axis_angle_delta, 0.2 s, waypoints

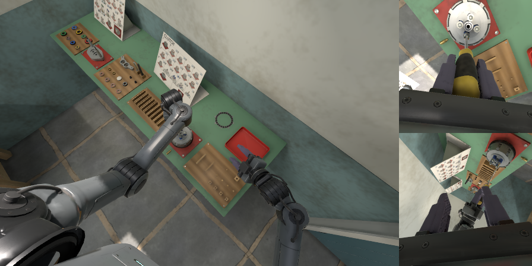R 467 6 1133, 45 72 -54, -79 4 -61, 52. L 488 326 1034, -2 0 -100, 55 -84 -1, 32. Base. Head 31 67. Camera 210 30 1838, 34 20 -92, 52 -86 0

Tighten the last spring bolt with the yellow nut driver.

right position: 0.0 0.0 0.0; rotation: 0.30 -0.80 -0.52 0.1
left position: -0.1 0.1 0.1; rotation: 0.00 0.00 -1.00 9.5; gripper: 0.0
base: 0.0 0.0 0.0
head: -0.1 0.0
